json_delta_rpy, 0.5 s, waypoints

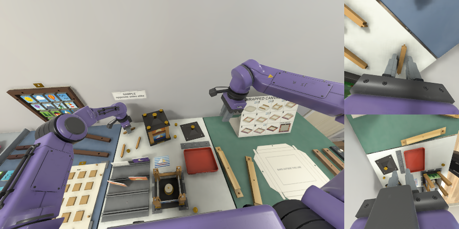R 450 -290 303, 0 0 -100, -100 3 0, 22. L 634 249 18, 0 0 -100, 87 49 0, 27. Base. Camera 129 -9 701, 67 -8 -74, -11 -99 0

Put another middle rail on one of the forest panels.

{"right": {"position": {"x": -0.2, "y": 0.0, "z": 0.1}}, "left": {"position": {"x": -0.1, "y": -0.1, "z": -2.6}, "grip": 0.00}, "base": {"forward": -0.2, "left": 0.0, "turn_left": 0.0}}
